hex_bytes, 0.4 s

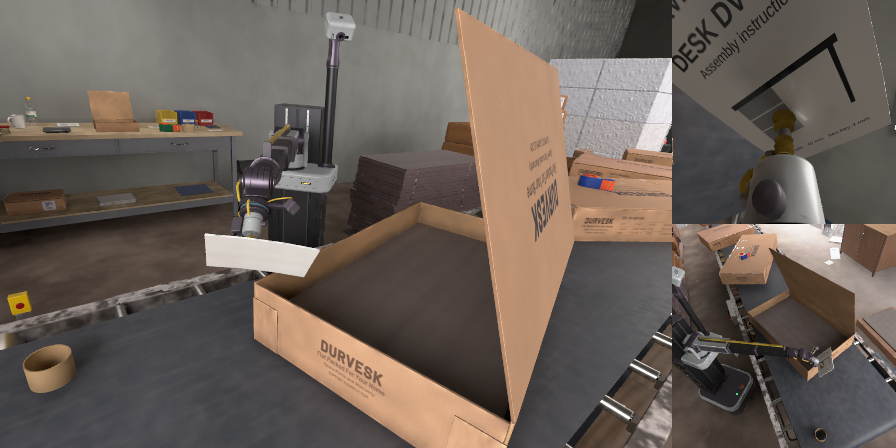R -155 342 642, 3 61 -79, -15 -78 -61, 0. Camera 1379, 3 37 93, 100 -7 0

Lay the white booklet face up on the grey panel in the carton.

C516496C68468E1745FFF
